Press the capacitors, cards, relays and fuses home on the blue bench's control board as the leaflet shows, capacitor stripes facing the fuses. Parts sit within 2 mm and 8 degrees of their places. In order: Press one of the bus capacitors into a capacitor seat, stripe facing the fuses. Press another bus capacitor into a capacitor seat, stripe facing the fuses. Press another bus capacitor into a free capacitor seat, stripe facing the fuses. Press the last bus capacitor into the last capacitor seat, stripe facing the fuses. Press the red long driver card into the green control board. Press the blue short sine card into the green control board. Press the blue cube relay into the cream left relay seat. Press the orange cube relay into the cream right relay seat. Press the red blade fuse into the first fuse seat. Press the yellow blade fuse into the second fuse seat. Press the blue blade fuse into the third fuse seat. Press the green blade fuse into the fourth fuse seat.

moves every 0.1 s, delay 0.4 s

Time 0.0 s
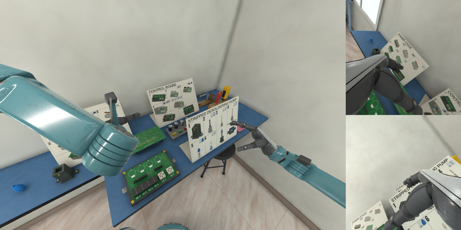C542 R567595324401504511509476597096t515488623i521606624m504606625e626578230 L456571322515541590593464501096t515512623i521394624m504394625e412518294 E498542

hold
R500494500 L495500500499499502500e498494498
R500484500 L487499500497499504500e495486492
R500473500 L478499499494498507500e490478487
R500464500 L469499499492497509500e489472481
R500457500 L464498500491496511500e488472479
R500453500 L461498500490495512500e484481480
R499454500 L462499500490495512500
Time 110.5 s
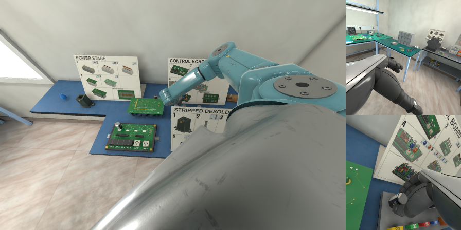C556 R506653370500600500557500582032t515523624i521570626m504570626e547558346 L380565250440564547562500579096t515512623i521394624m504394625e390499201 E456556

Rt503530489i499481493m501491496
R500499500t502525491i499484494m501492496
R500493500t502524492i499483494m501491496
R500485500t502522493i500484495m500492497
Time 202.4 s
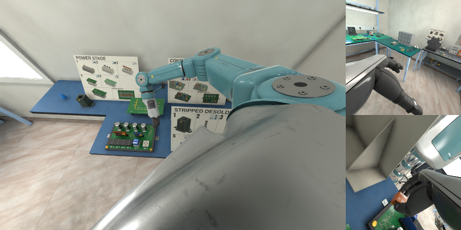C556 R475634326496599490523492403023t514528624i521565625m504566625e531561344 L380566250440564547562500579096t515512623i521394624m504394625e390499201 E456556

R496523491501505500500
R500518498
R501509501
hold
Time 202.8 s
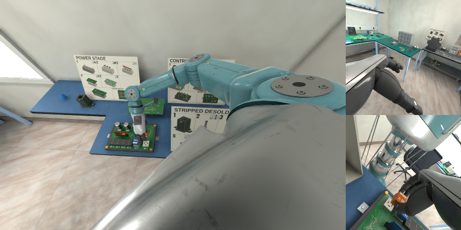C556 R464639309500600497500497400023t514528624i521565625m504566625e524564341 L380566250440564547562500579096t515512623i521394624m504394625e390499201 E456556

hold
R501503500501500500500
R501507500
R500507500m501493497
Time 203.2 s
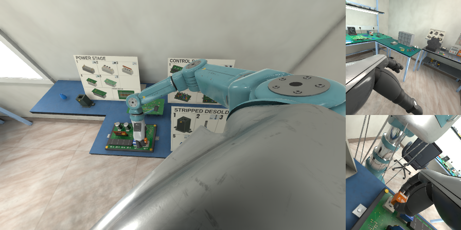C556 R462646307501600498495498400023t514528624i521565625m504566625e523568339 L380566250440564547562500579096t515512623i521394624m504394625e390499201 E456556

R500505500
R500504500
R500504500500501500500t503520494
Ri499487496
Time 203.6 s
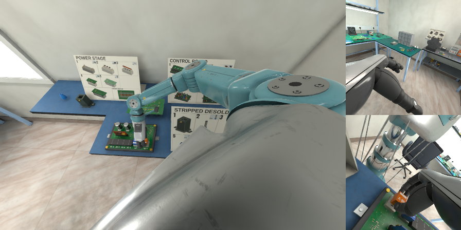C556 R463648307501600498495498400023t514528624i521565625m504566625e523569338 L380565250440564547562500579096t515512623i521394624m504394625e390499201 E456556

R500501500t503521494
hold
hold
Rt503528490i500483494m500491497
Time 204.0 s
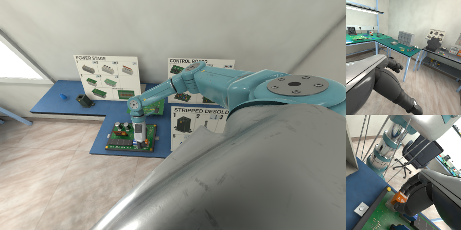C556 R463649307500600498494498400023t515528624i521565625m505566625e522570338 L380565250440564547562500579096t515512623i521394624m504394625e390499201 E456556

Rt503530488i500481493
R500502500t503531488i499480493m500489496
R500504500i499480493
R500506500
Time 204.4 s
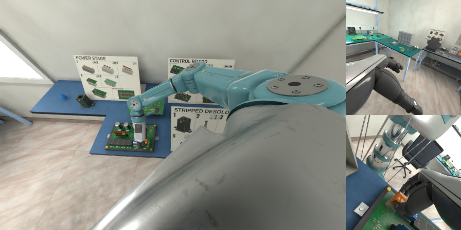C556 R463649307500600498494498400022t515528624i521565625m505566625e523570338 L380566250440564547562500579096t515512623i521394624m504394625e390499201 E456556

R500507500
R501507500
R501509500
R501510500
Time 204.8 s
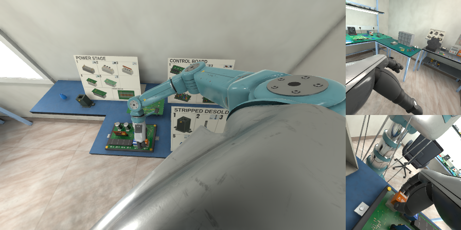C556 R462650307500600498494498400022t515529624i521565625m504566625e522570338 L380565250440564547562500579096t515512623i521394624m504394625e390499201 E456556

R501511500
R501510500
hold
hold
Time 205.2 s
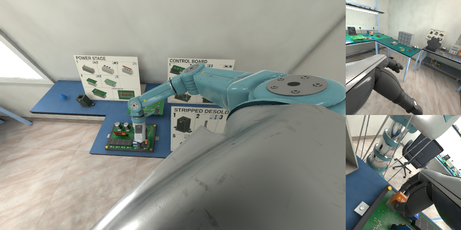C556 R462651307500600498494498400022t515529624i522565625m504566625e522571337 L380566250440564547562500579096t515512623i521394624m504394625e390499201 E456556

R501505500
R501502500
R501500500
R501499500
hold
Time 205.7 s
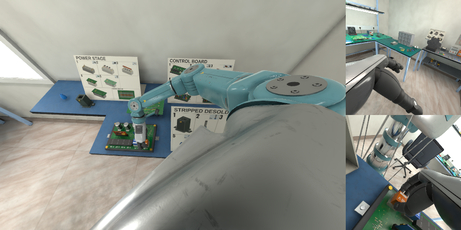C556 R462652307500600498494498400022t515529624i522565625m504566625e522571337 L380566250440564547562500579096t515512623i521394624m504394625e390499201 E456556

hold
Rt502516495i499490497m500494498
Rt501500500i500499500m500499500
Rt500499500i500501500m500501500
Rt500499500i500502500m500502500
Rt500499500i500502500m500502500
Rt500498500i500502500m500503500
hold
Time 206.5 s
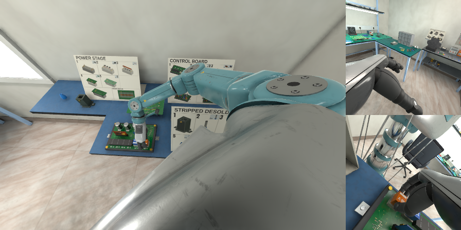C556 R463651307501600498494498400025t515527624i522566625m504566625e522571337 L380565250440564547562500579096t515512623i521394624m504394625e390499201 E456556

Rt500498500m500500499
R499494500m500499500
R498485499t501499500
R494475495t501500500m500500501
R487469487
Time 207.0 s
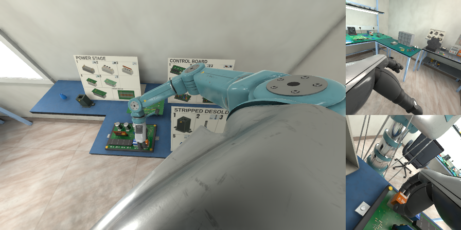C556 R463651307501600498494498400030t514524624i522569625m504570625e522571337 L380565250440564547562500579096t515512623i521394624m504394625e390499201 E456556

R482467482i499501500
R481468481
R483473484
R487479487
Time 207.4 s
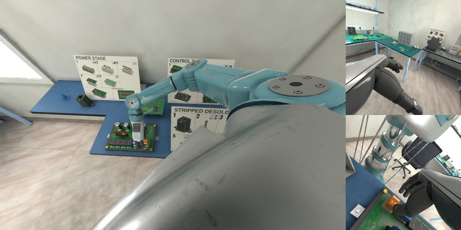C556 R461644305500600499494499400031t515524624i522569625m504569625e522568339 L380565250440564547562500579096t515512623i521394624m504394625e390499201 E456556

R491486492
hold
hold
hold
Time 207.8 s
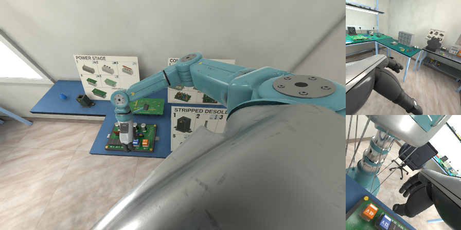C556 R453631298501600499494499400031t515524624i521570625m504569626e517562339 L380565250440564547562500579096t515512623i521394624m504394625e390499201 E456556

hold
B501501500
B505505499
B514513498
B523522496
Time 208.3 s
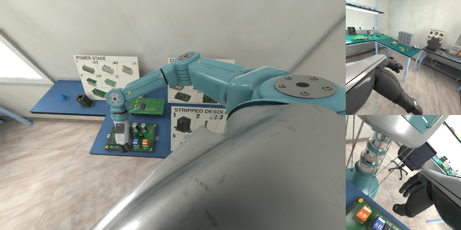C556 R452628296501600498494498400031t515524624i521570625m504569626e515561339 L380565250440564547562500579096t515512623i521394624m504394625e390499201 E456556

B532530495
B538535494
B543539493
B545541493
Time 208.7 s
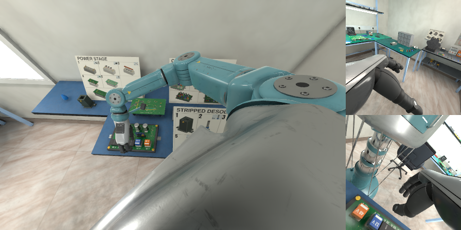C556 R451628297500600498494498400031t515524624i521570625m504569626e515561339 L380565250439564547562500579096t515512623i521394624m504394625e391499201 E456556

B544541493
B541539493
B537534494
B531528495
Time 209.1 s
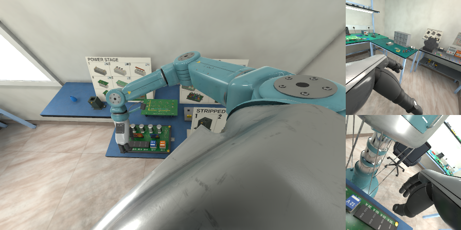C556 R452629297500600498494498400031t515524624i521570625m504569626e518561339 L380565250440564547562500579096t515512623i521394624m504394625e394499200 E456556

B523521496
B513512497
hold
hold
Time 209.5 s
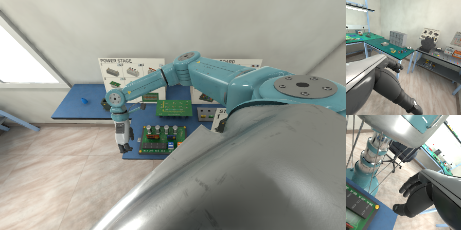C556 R452629297501600498494498400031t515524624i521570625m504569626e517561339 L381566250440564547562500579096t515512623i521394624m504394625e393499200 E456556

hold
hold
hold
hold
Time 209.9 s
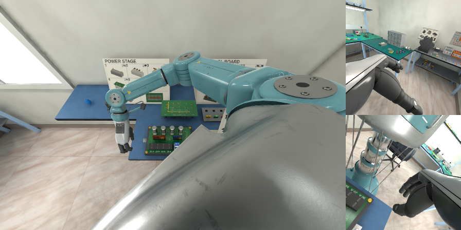C556 R452629297501600498494498400031t515524624i521570625m504569626e515561339 L381566250440564547562500579096t515512623i521394624m504394625e390499201 E456556

hold
R506491502t500504500i500496500m500495500
R513483505t500505500i500495500m500494500
R527485512t500505500i500495500m500494500
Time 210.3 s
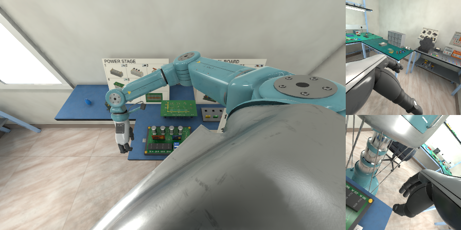C556 R452629297501600498494498400031t515524624i521570625m504569626e515561339 L381566250440564547562500579096t515512623i521394624m504394625e391499201 E456556

R540493518500499500500t500504500i500495500
R548499521t500503499i500498499m500498499
R551502521t501510497i500493498m500496498
R551503521t499500500i500499500m500499500
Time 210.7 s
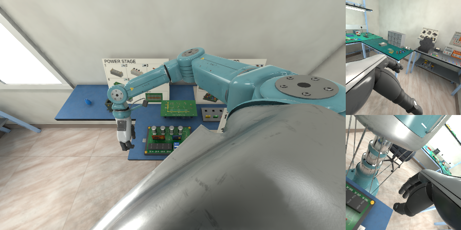C556 R456624298500600499494499400023t515527624i521566625m504565626e518559341 L381566250440564547562500579096t515512623i521394624m504394625e391499201 E456556

R551504521500499499500t500505499i500496499m500498499
R551506521t501509497i500494498m500497499
R551506522500499500500t500498501i500502501m500502500
R551506522m500503501
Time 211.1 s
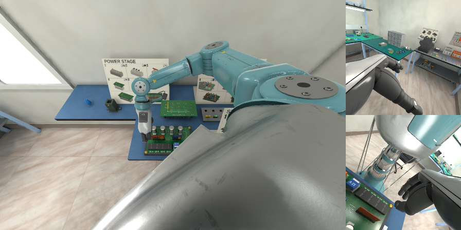C556 R476624307500600499495499400011t516534623i521560624m504561624e537556346 L380566250440564548562500579096t515512623i521394624m504394625e390499201 E456556

R550507521500499499500
R550507521
R550507521
R550507522
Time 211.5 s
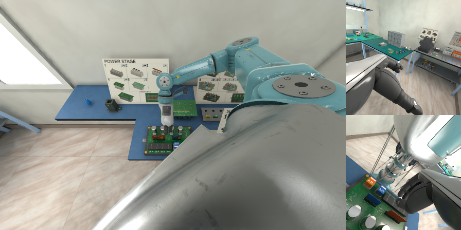C556 R499626316499600499496499400008t516537623i521559624m504560624e559553345 L380566250440564548562500579096t515512623i521394624m504394625e390499201 E456556

R551508522501499500500
R550509522
R550509521
R550509521500499499500
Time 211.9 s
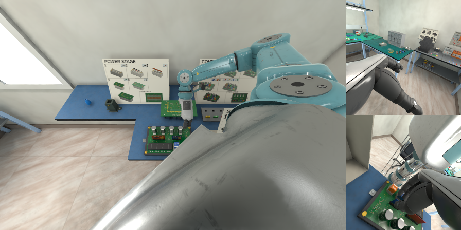C556 R520629325500600499497499400015t515532624i521562625m504562625e577549340 L380566250440564548562500579096t515512623i521394624m504394625e390499201 E456556

R550509521
R550510521
R550510521
R550512521501499500500
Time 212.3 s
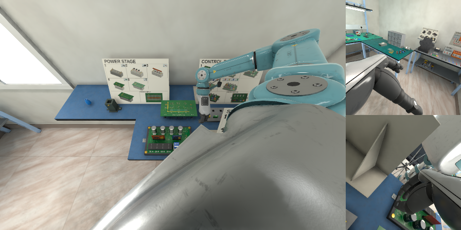C556 R543633334499600499498499400015t515532624i521562625m504562625e588544334 L380565250440564548562500579096t515512623i521394624m504394625e390499201 E456556

R549513521
R545514520
R540516517500499499500
R527520511
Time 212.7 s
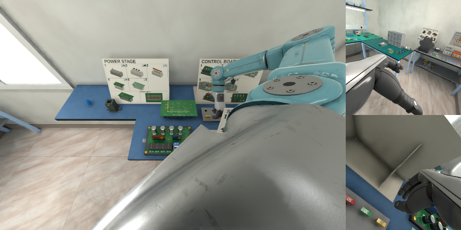C556 R564637344500600499498499400015t515532624i521562625m504562625e593542330 L380565250440564548562500579096t515512623i521394624m504394625e390499201 E456556

R514521506
R505513503
hold
hold
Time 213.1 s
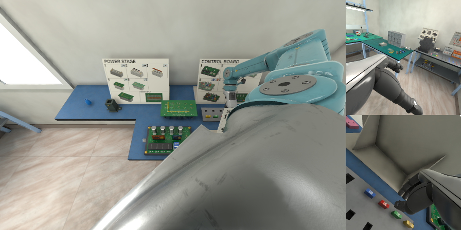C556 R583644351500600499500499400015t515532624i521562625m504562625e592544330 L380565250440564547562500579096t515512623i521394624m504394625e390499201 E456556

R499500500501500500500
hold
hold
R500507500500499500500
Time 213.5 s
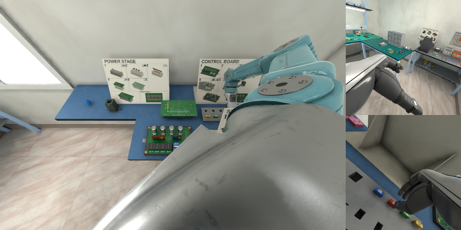C556 R585648352500600499500499400015t515532624i521562625m504562625e589548332 L380565250440564547562500579096t515512623i521394624m504394625e390499201 E456556

R499514500
R499517500
R500515501
R500513501
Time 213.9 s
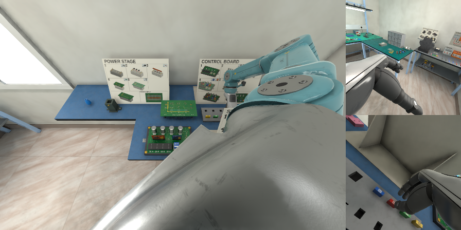C556 R585648352500600500500500400015t515532624i521562625m504562625e590548332 L380565250440564547562500579096t515512623i521394624m504394625e390499201 E456556

R500511500
R500507500
hold
R500500500
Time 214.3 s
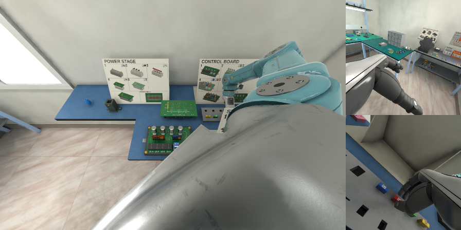C556 R585655353500600500501500400015t515532624i521562625m504562625e586553334 L380566250440564547562500579096t515512623i521394624m504394625e390499201 E456556

hold
hold
hold
hold
R501499501
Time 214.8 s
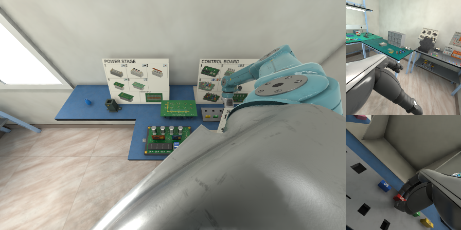C556 R585658352500600500501500400015t515532624i521562625m504562625e584555334 L380565250440564547562500579096t515512623i521394624m504394625e390499201 E456556

hold
R500500500
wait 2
R500500500t500505500i500495500m500496500
hold
Rt500505500i500494500m500495500
Rt500504500i500494500m500495500
Rt500504500i500494500m500495500
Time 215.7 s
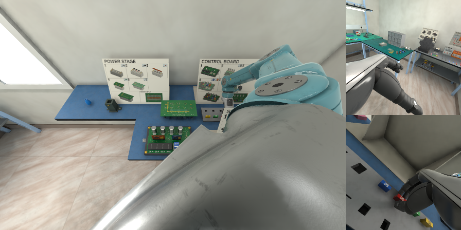C556 R585658353500600500501500400015t515532624i521562625m504562625e584555334 L380566250440564547562500579096t515512623i521394624m504394625e390499201 E456556

Rt500501500i500498499m500500499
Rt500507498i500495498m500499499
Rt501513495i500491496m500498498
Rt502516493i499489495m500495498
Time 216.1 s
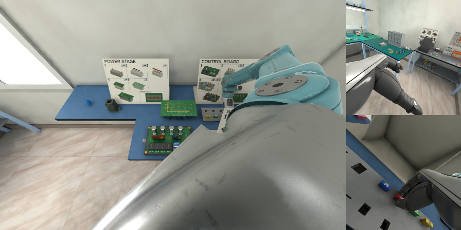C556 R585657353500600500501500400005t515536625i521556626m504557625e584555334 L380566250440564547562500579096t515512623i521394624m504394625e390499201 E456556

Rt502515494
R500498500i499488496m500494498
R500494500
R500489500t501515495
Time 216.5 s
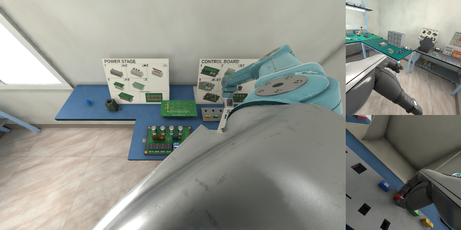C556 R585657353500600500501500400003t515538624i522555626m504557625e584555334 L380565250440564547562500579096t515512623i521394624m504394625e390499201 E456556

R500485500
R500484501
R500484500
R500488500
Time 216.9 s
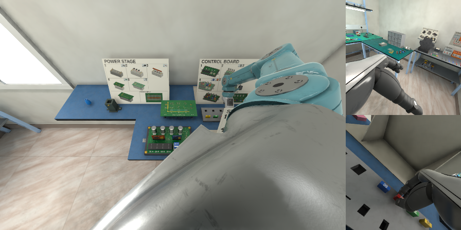C556 R585656352500600500501500400002t516538624i522555626m504556625e585554334 L380565250440564547562500579096t515512623i521394624m504394625e390499201 E456556

R500494500
hold
hold
R492494498499495500500
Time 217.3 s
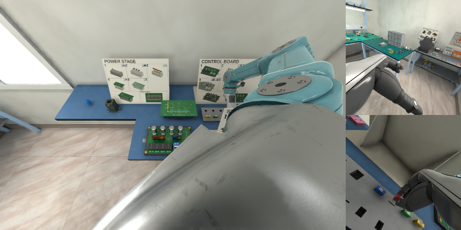C556 R585649353500600500501500400002t515538624i522554626m504556625e589549332 L380565250440564547562500579096t515512623i521394624m504394625e390499201 E456556

R482487495499490499500
R469488490499487499500
R459493486498485499500
R452496484498483500500
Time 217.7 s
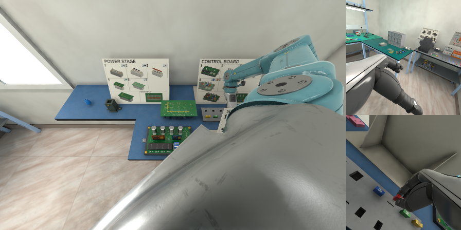C556 R585648352500600500502500400002t515538624i522554626m504556625e589548332 L380566250440564547562500579096t515512623i521394624m504394625e390499201 E456556

R450496482498483500500
R450496479498484500500
R451495478498484501500
R452493476498483501500e477509512
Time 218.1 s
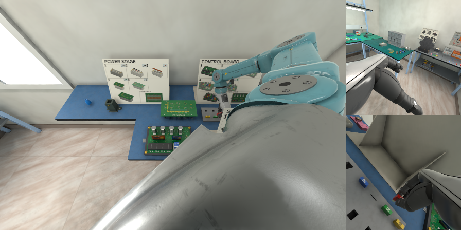C556 R570644348501600498522498403002t515538624i522554626m504556625e589546333 L380565250440564547562500579096t515512623i521394624m504394625e390499201 E456556

R453493474498483501500e474509512
R454492473499483501500e471510512
R455492472499483502500
R455492472499482502500
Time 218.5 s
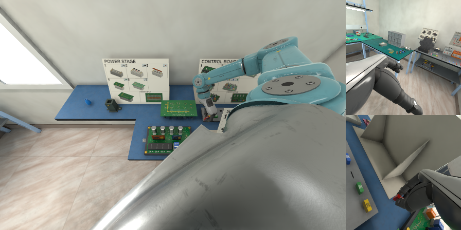C556 R548642339501600496546496411002t515538624i522554626m504556625e583550336 L380565250440564547562500579096t515512623i521394624m504394625e390499201 E456556

R454492472500482502500
R454493472500482501500
R454495474500482501500
R452497476500482501500
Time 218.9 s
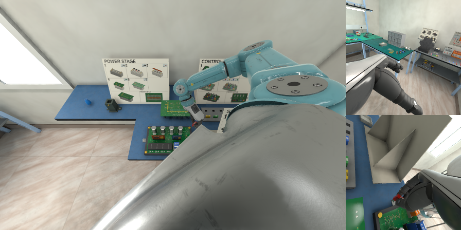C556 R529638327501600495567496426002t515538624i522554626m504556625e570554342 L380565250440564547562500579096t515512623i521394624m504394625e390499201 E456556

R451499477501482501500
R450502479501482500500
R449504482501481499500e435506484
R448506485501481499500e432497479
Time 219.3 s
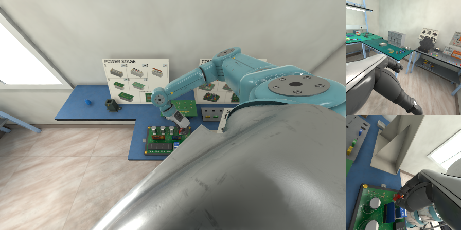C556 R508635316500600496585497447002t515538624i522554626m504556625e550561344 L381565250440564547562500579096t515512623i521394624m504394625e390499201 E456556

R450508487502481499500t502516495i498488495m501495498e437495474
R459510489502481499500e447494473
R470513492501483500500e460496475
R483517497501490501500
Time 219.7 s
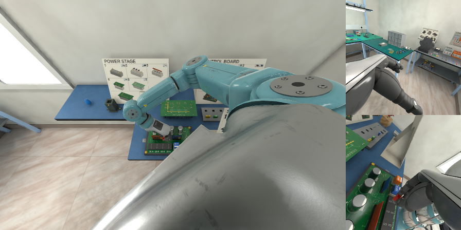C556 R487636307503600497596497473002t515538624i522554626m504556625e523566340 L381565250440564547562500579096t515512623i521394624m504394625e390499201 E456556

R495520500
R500514500
R501505500500500500500
hold
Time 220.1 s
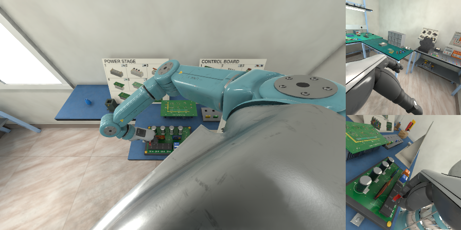C556 R471641304505600500600495498002t515538625i520555626m504556625e500564329 L380566250440564547562500579096t515512623i521394624m504394625e391499201 E456556

hold
R501503499
R501506499500499499500
R501507499
